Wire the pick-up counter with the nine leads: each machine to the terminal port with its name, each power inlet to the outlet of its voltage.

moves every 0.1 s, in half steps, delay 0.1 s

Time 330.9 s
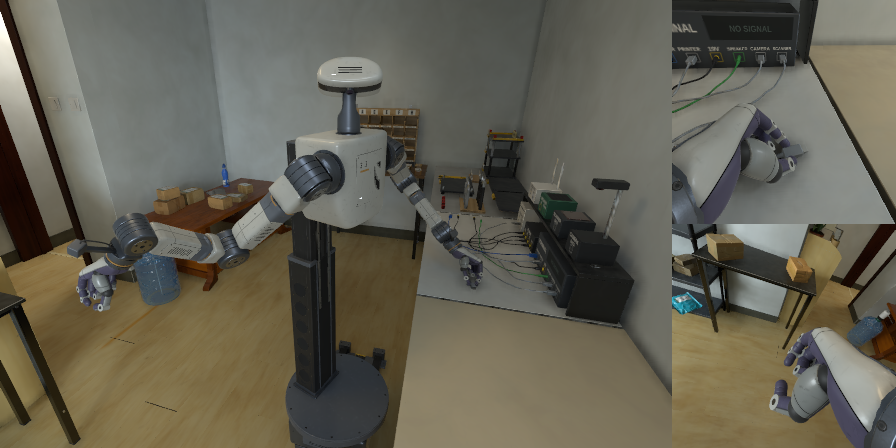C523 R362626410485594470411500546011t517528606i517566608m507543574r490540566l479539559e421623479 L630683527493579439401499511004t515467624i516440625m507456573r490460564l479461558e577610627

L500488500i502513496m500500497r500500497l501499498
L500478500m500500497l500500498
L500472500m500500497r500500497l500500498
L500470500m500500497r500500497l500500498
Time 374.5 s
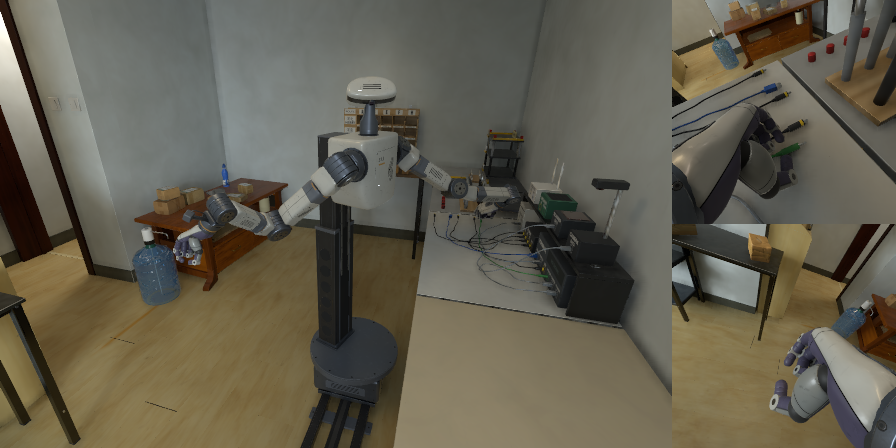C523 R384637481485594470411500546011t517528606i517566608m507543574r490540566l479539559e442634551 L702681684515592536592501461010t517471607i518435608m506457574r490460566l478461559e640623636

L491526508
L497520505500498500500
L500516502
L500512500
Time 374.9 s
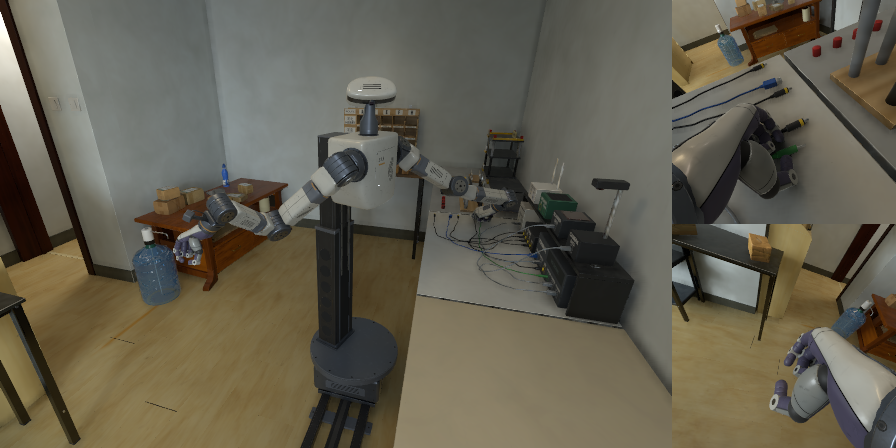C523 R384637481485594470411500546011t517528606i517566608m507543574r490540566l479539559e442634551 L700686686514592536593500464010t517471607i518435608m506457574r490460566l478461559e641621639

L500510500
L500506500
hold
hold
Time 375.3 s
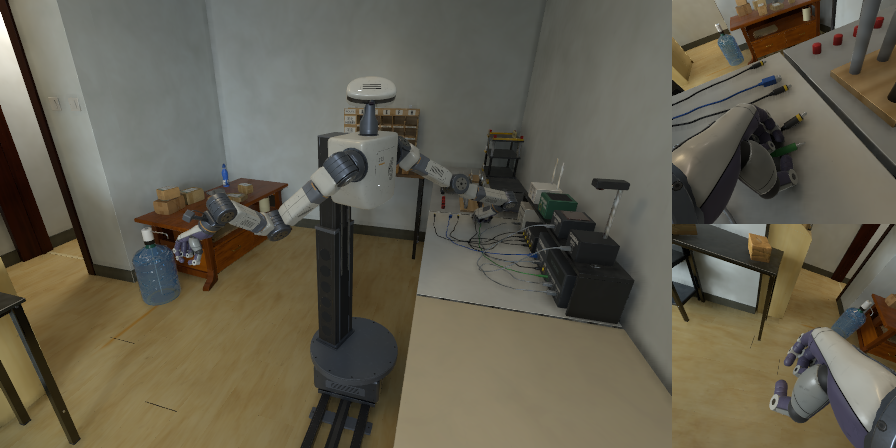C523 R384638481485594470411500546011t517528606i517566608m507543574r490540566l479539559e442634551 L700688686514592536593500464010t517471607i518435608m506457574r490460566l478461559e642619641

hold
L500504500i500500499
L500506500t500495500i500505500
hold
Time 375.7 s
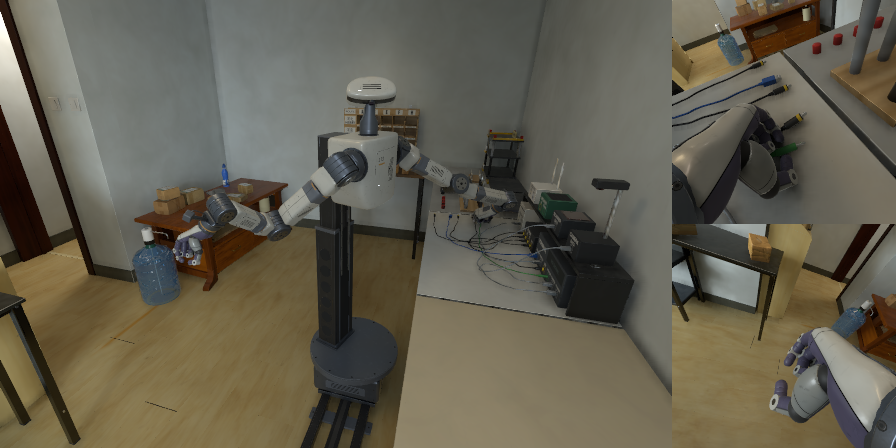C523 R384638481485594470411500546011t517528606i517566608m507543574r490540566l479539559e442634551 L700688686514592536593500464009t518470606i518436608m506457574r490460566l478461559e642619641

Li501505500
Li501505500
Li501505500
Lt500499500i500505500
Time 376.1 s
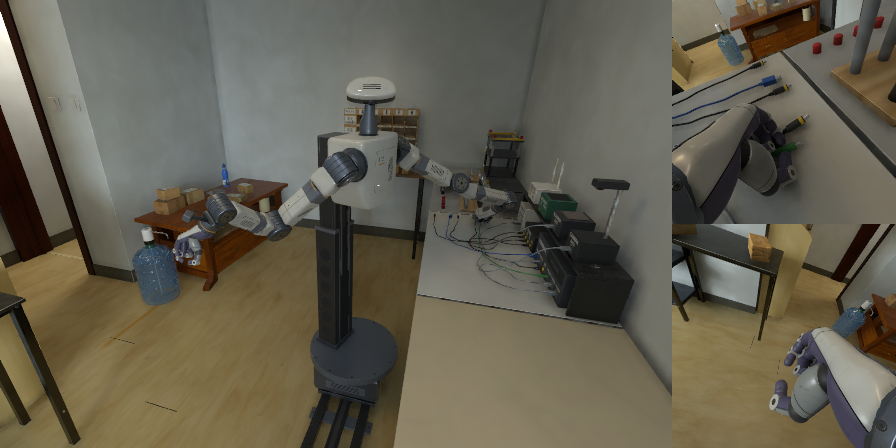C523 R384638481485594470411500546011t517528606i517566608m507543574r490540566l479539559e442634551 L700688686514592537593500464002t518466606i519441608m506457574r490460566l478461559e642619641

Lt500498500i500505500
Lt500501500i500503500
Lt501488494i502512493m500500498r500500499l501500499
Lt503476484i505522482m500500497r500500497l501500497
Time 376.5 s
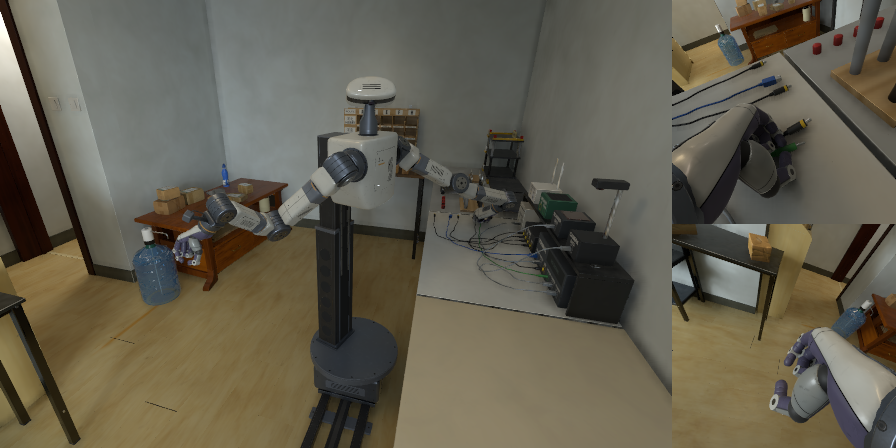C523 R384638481485594470411500546011t517528606i517566608m507543574r490540566l479539559e442634551 L700688686513592537593501464000t518466606i519444609m506457574r490460566l478461559e642619641

Lt505468475i506528473m500500497
L500502500m500500497r500500497l501500497
L500498500m500500497r500500497l501499498
L500488500t506470474i508530472m500500497r500500497l501499498
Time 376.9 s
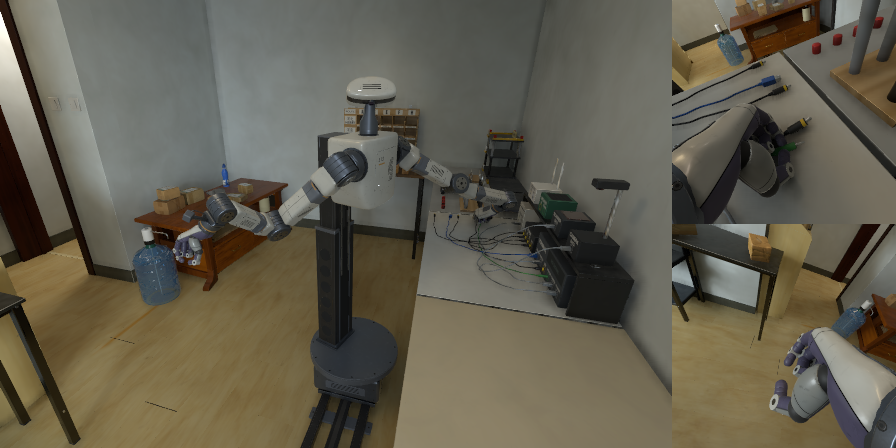C523 R384638481485594470411500546011t517528606i517566608m507543574r490540566l479539559e442634551 L700688686514592536593500464000t517462606i519444608m506457570r490460563l479461556e642619641

L500478500m500500497r500500497l500500498
L500468498t505474478i507529476m500500497r500500497l500500498
L500464500t504477482i506526480m500500497l500500498
L500476500t503480486i505523484m500500497r500499497l500499498
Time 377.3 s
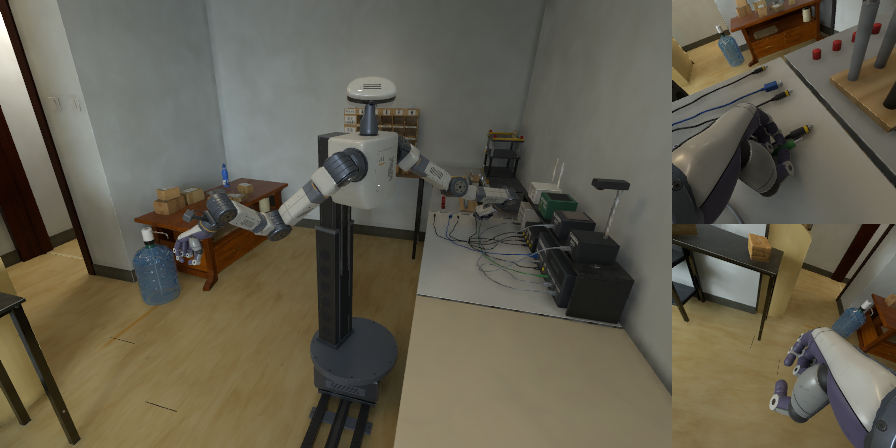C523 R384637481485594470411500546011t517528606i517566608m507543574r490540566l479539559e442634551 L700683686514592536593500464000t518461606i519444608m506456566r490460559l479460553e640622639

Lt502484490i504520488m500500497l500499498
Lt502485490i504518489m500500497r500499498
L500500500
Lm500498499r499499499l500499499
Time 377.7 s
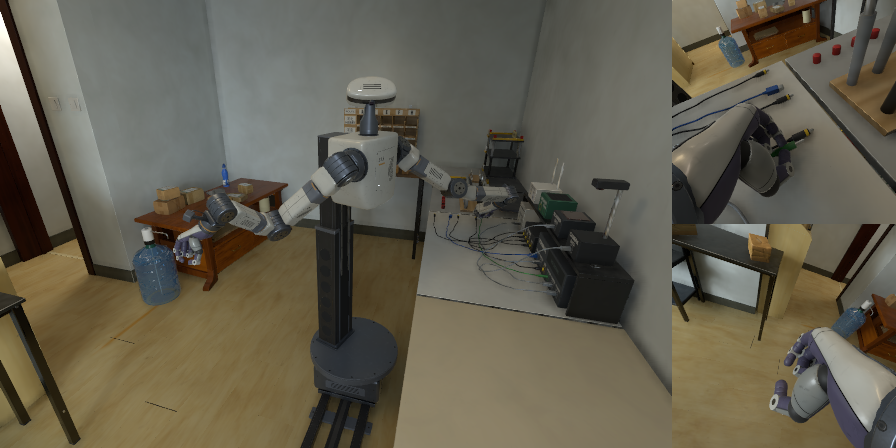C523 R384637481485594470411500546011t517528606i517566608m507543574r490540566l479539559e442634551 L700681686514592536593500464000t517462606i519445609m506456562r491459556l479459551e640623638

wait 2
Lr500498500
hold
L497494496500504500500
L494484491498510500500
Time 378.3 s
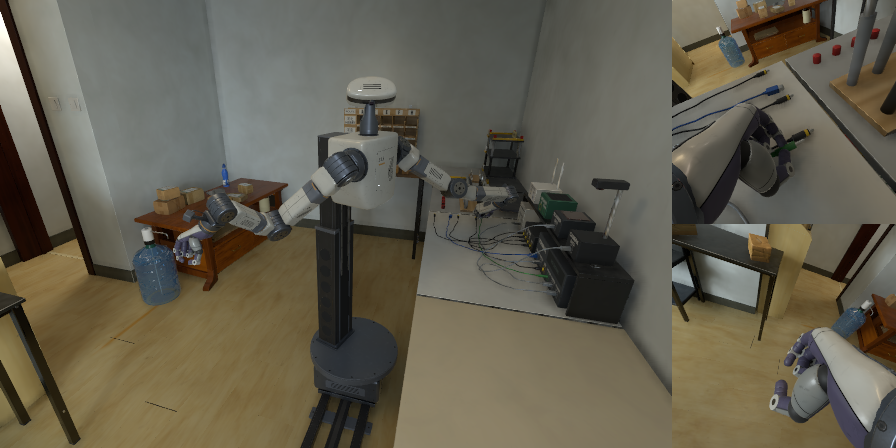C523 R384637481485594470411500546011t517528606i517566608m507543574r490540566l479539559e442634551 L700681686514592536593500464000t517463606i519445609m506455562r490457556l478458550e640624638

L487468478498520500500
L481452467498530500500e450562453
L477446460498536502500t503482488i504519487l500500501e449558439
L477444458496538503500t503479485i505521484e455542432
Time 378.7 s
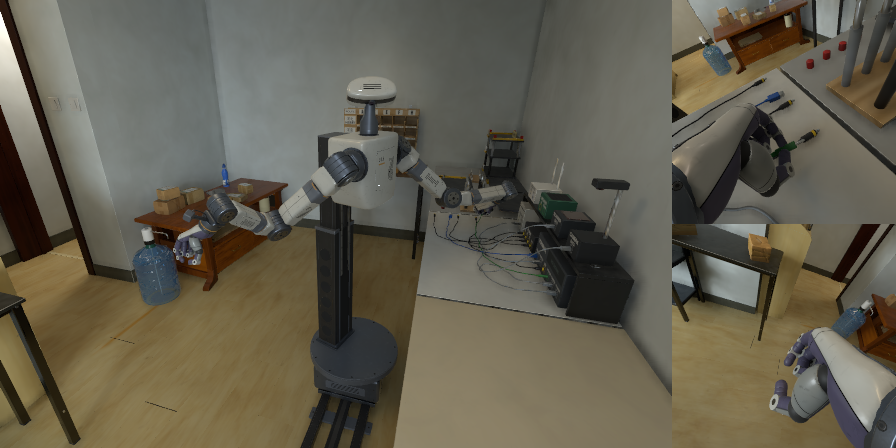C523 R384637481485594470411500546011t517528606i517566608m507543574r490540566l479539559e442634551 L698673681519593532586500449000t517463606i519445609m506455562r490457556l478458550e633633632

L479446455496538503500t504476482i506524481e459530429
L481450455498538502500t504474479i506526478e461522441
L483454455498538502500t505471476i507528475
L484454454499538504500t506469472i508530471
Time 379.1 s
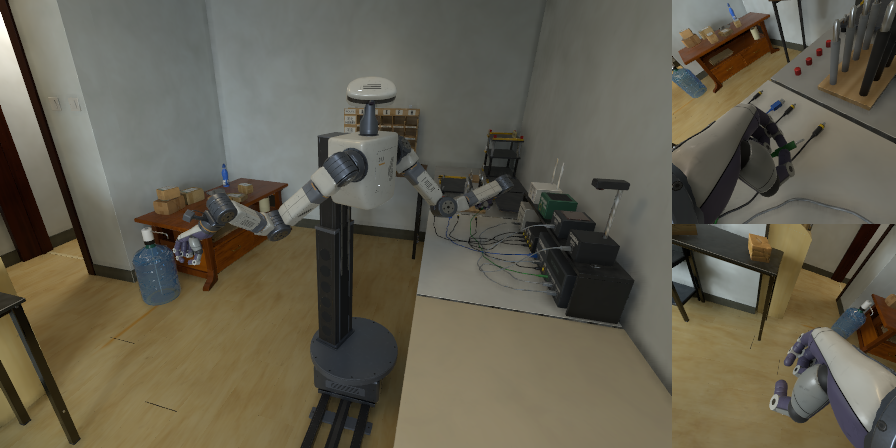C523 R384637481485594470411500546011t517528606i517566608m507543574r490540566l479539559e442634551 L693661670526594523567499425000t518462606i519444609m506454562r490457556l478458551e622641616

L484456454499538504500
L486458454498538502500t505470473
L486458452498538502500t505472475i508530473
L488456451499538504500t504476480i507528478m500500499r500499498l500500499
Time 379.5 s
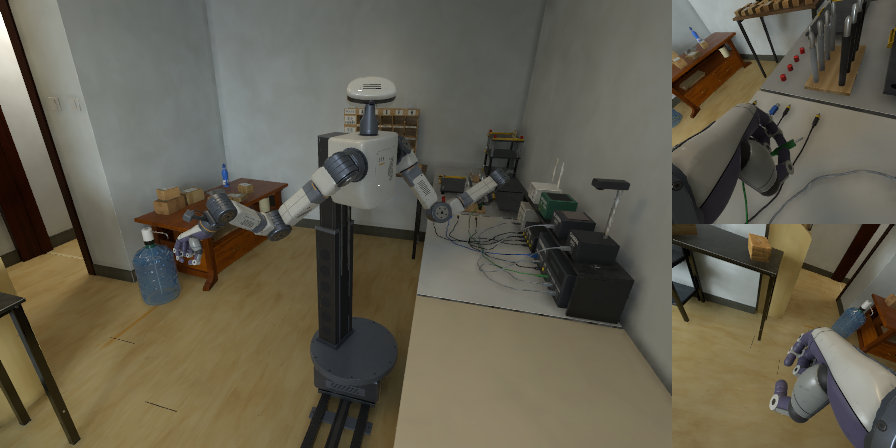C523 R384637481485594470411500546011t517528606i517566608m507543574r490540566l479539559e442634551 L691653661529595515547500412000t518460606i518443608m506454562r490457556l478458551e617644613

L491460447499538504500t504479484i506525482
L497468444499538504500t504477482i506526480r500500499
L503474436499538504500t504474478i507528476m500500501
L506476431498538502500t505472475i508530473r500501501
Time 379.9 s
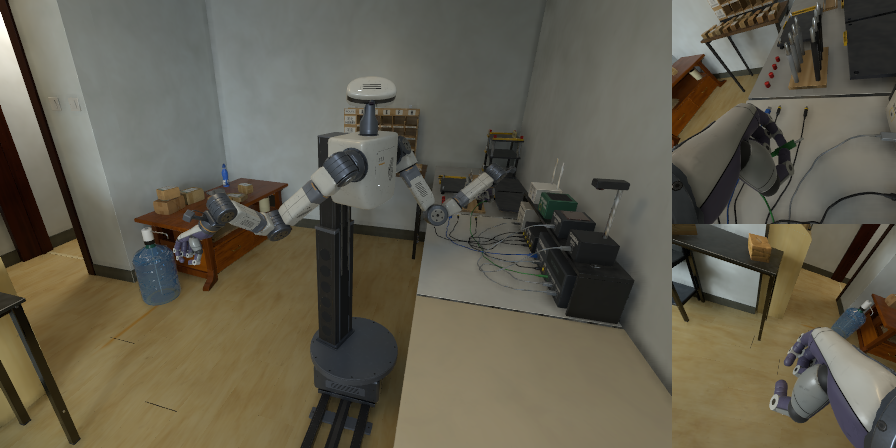C523 R384637481485594470411500546011t517528606i517566608m507543574r490540566l479539559e442634551 L689645648529596506518500402000t518461606i519444609m506454561r490456555l478458550e612646609

L508478429498538502500
L508478431501538504500t504475479i507528477m500500499r499499500e494500489
L512478430501538504500t504479483i506525481m500499498r499499498l500499499
L516480429501536504500t503482487i505522485
